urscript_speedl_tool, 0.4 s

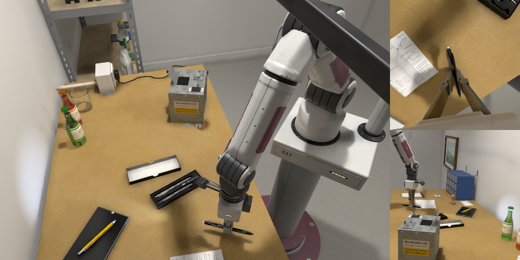R 84 823 415, 0 100 -1, 27 1 96, 11. Camera 1629, -1 71 71, 100 2 0

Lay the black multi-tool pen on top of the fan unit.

speedl(in_tool([0.093, 0.166, -0.137, 0.00, 0.04, 0.52]), a=5)
rq_move(244)
